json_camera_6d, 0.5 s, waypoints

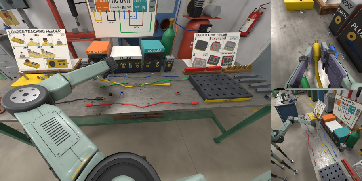R -309 -97 732, -67 20 72, 35 -77 54, 21. Base. Camera 501, 0 -72 -70
{"arm": {"position": [-0.309, -0.097, 0.732], "rotation": [-0.659, -0.608, -0.443, 0.346, -0.767, 0.540], "gripper": 0.021}, "base": [0.000, 0.000, 0.000]}

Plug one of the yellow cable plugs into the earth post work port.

{"arm": {"position": [-0.336, -0.127, 0.720], "rotation": [-0.539, -0.804, -0.252, 0.676, -0.591, 0.439], "gripper": 0.000}, "base": [0.000, 0.000, 0.000]}
